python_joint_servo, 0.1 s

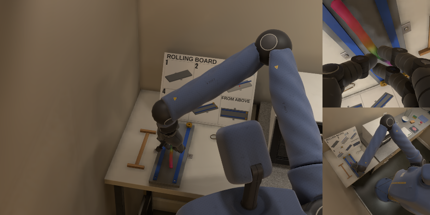R joints 123 -1 -120 111 -68 -3 155, 725 104 79, 46 -15 -87, 67 70 24, 0, tips 0 -10 177, 15 11 179, -15 5 178. Torso joints 636. Base. Camera -790 328 1527, 77 -9 -63, -12 -99 0
arm.servo_j([2.139, -0.018, -2.097, 1.941, -1.189, -0.060, 2.706])
arm.gripper.move(0.000)
arm.move_thumb(0.000, -0.010, 0.177)
arm.move_index(0.015, 0.011, 0.179)
arm.move_middle(-0.015, 0.005, 0.178)
torso.move(0.636)
base.move(0.000, 0.000, 0.000)

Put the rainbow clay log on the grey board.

arm.servo_j([2.134, -0.045, -2.100, 1.912, -1.224, -0.018, 2.804])
arm.move_thumb(0.000, -0.006, 0.175)
arm.move_index(0.015, 0.006, 0.177)
arm.move_middle(-0.015, 0.004, 0.177)
